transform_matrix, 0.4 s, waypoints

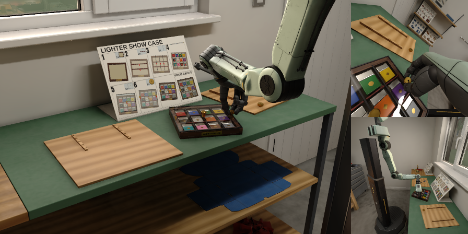R 231 -454 50, 0 0 -100, -79 -61 0, 14, tips 19 40 148, 31 73 150, 8 73 149, -13 49 77. Base. Camera 339 965 629, 7 -91 -40, -100 -8 1
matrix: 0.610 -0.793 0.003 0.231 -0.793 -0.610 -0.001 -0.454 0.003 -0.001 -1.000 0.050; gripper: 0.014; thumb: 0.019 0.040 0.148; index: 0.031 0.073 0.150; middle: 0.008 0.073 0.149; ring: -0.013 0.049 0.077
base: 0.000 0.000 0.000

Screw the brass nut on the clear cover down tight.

matrix: 0.256 -0.967 0.003 0.232 -0.967 -0.256 -0.002 -0.455 0.003 -0.002 -1.000 0.050; gripper: 0.000; thumb: 0.024 0.068 0.137; index: 0.028 0.058 0.144; middle: 0.007 0.058 0.143; ring: -0.013 0.049 0.072
